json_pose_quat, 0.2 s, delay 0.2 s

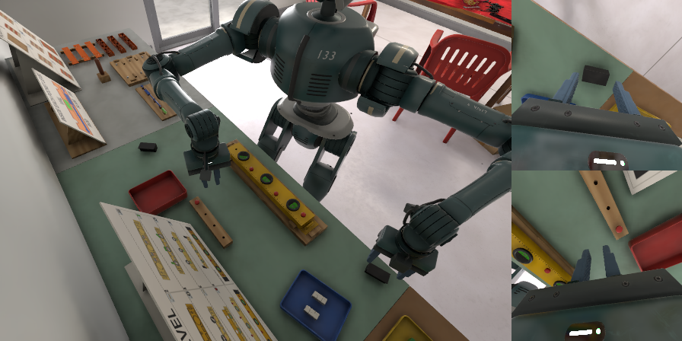R 448 -60 82, -1 1 -100, 83 -56 -1, 23. L 364 433 62, 0 0 -100, -7 100 0, 63. Base. Camera 763 296 707, -53 -35 -77, -59 80 5
{"right": {"position": [0.448, -0.060, 0.082], "rotation": [0.008, -0.883, -0.470, -0.001], "gripper": 0.023}, "left": {"position": [0.364, 0.433, 0.062], "rotation": [0.000, 0.036, -0.999, 0.001], "gripper": 0.063}, "base": [0.000, 0.000, 0.000]}

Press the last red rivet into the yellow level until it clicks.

{"right": {"position": [0.499, -0.076, 0.063], "rotation": [0.002, -0.867, -0.499, -0.004]}}
